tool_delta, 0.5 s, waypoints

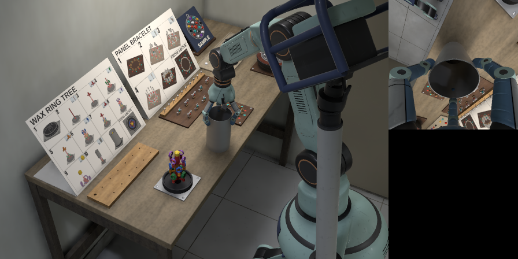R 101 1053 1294, -1 100 1, -89 -1 45, 83, tips 0 -48 146, 43 25 146, -44 25 147. Base. Camera 1186, 1 65 76, 100 -1 0

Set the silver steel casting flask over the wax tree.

R512502435500500500485t500524495i469483491m531483492 B500500500
